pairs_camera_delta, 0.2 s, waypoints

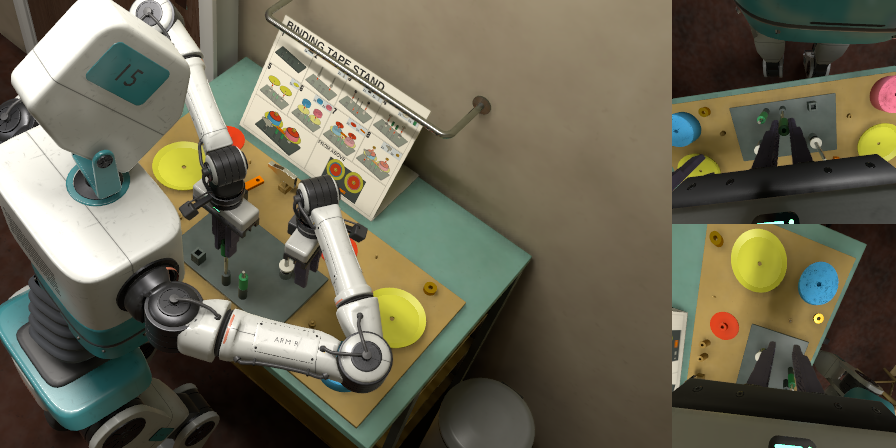R -58 97 1648, -11 57 81, -49 68 -54, 32. L -222 45 1677, -11 57 82, -77 -57 29, 17. Base. Camera 1574, 11 -57 -82

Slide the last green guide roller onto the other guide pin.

R: position x=+1 y=+1 z=+2 rotation rx=+0.0 ry=+0.1 rz=+0.0 | L: position x=+0 y=+6 z=+3 rotation rx=-0.3 ry=+0.1 rz=-0.1 grip=-4 | base forward=+0 left=+0 turn_left=+0.0
